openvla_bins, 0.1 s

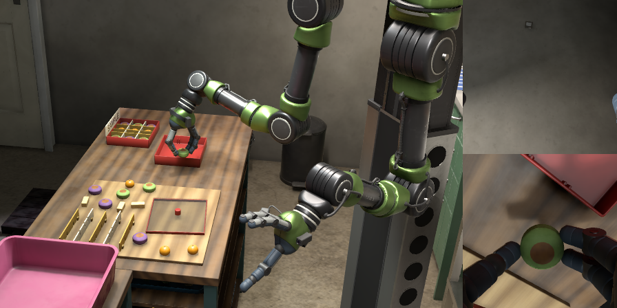R -165 -13 2095, -3 90 44, 82 -23 52, 33, tips 0 -25 145, 12 25 146, -12 26 146. L 33 187 1168, -74 28 -61, -4 89 45, 126, tips 0 75 145, 12 -74 147, -12 -74 147. Base. Camera 1023, 3 -89 -45

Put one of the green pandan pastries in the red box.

121 121 142 128 125 126 38 128 128 128 128 128 128 128 128 128 128 128 128 128 128 128 255 128 128 128 128 128 128 128 128 128 128 128 128
